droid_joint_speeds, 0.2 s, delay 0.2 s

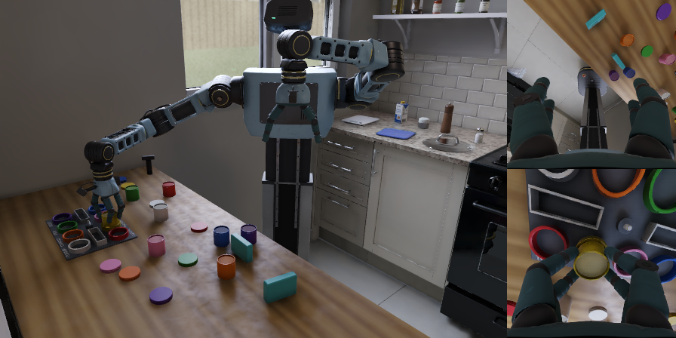R joints -16 63 18 84 64 -88 108, 354 -578 53, -1 0 -100, -51 -86 1, 34, tips 19 -25 131, 19 25 131, -19 25 131, -19 -25 131. L joints 118 13 -96 73 -64 98 -29, 485 18 379, 0 0 -100, 0 -100 0, 112, tips 19 66 131, 19 -66 131, -19 -66 131, -19 66 131. Torso joints 811. Base. Camera 1446 32 648, -93 -11 -35, -11 99 0

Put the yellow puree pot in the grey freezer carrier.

[-0.06, 0.03, 0.13, 0.08, 0.03, -0.11, 0.03, 0.44, 0.000, -0.021, 0.000, 0.000, 0.025, 0.000, 0.000, 0.021, 0.000, 0.000, -0.025, 0.000, 0.00, 0.00, 0.00, 0.00, 0.00, 0.00, 0.00, 0.00, 0.000, 0.000, 0.000, 0.000, 0.000, 0.000, 0.000, 0.000, 0.000, 0.000, 0.000, 0.000, 0.000, 0.000, 0.000, 0.00]
